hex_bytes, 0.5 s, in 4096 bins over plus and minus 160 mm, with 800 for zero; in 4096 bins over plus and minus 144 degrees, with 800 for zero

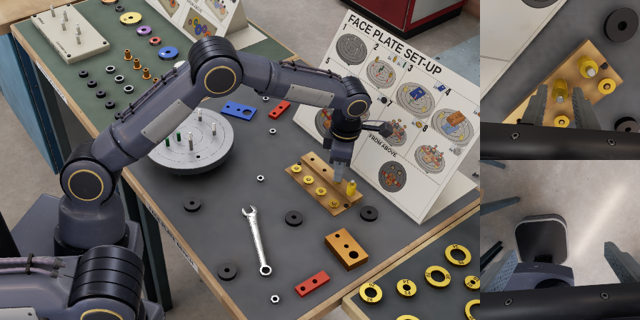R -141 736 331, 0 100 0, -36 0 -93, 110. L 225 992 958, 0 100 0, -25 0 -97, 31. Base. Camera 1046, -1 70 71, 100 1 0

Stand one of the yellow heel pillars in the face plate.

800800800800800800000807804880800800800FFF800800800
